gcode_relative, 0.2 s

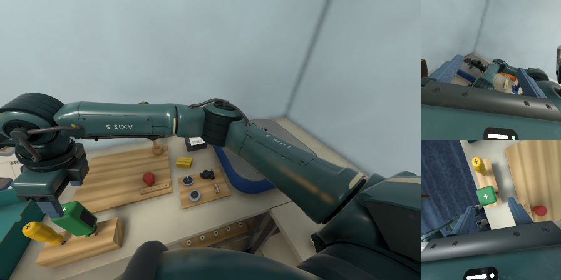R 385 218 265, 5 33 -94, 99 -17 -1, 68. L 377 207 581, 25 -97 -7, -95 -25 15, 110. Base. Head -21 39. Camera 109 -30 568, 73 -27 -63, -35 -94 0

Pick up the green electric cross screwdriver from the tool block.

T1 G91 G1 X-1.5 Y20.2 Z-0.4 A-0.2 B0.2 C3.5 S67.8
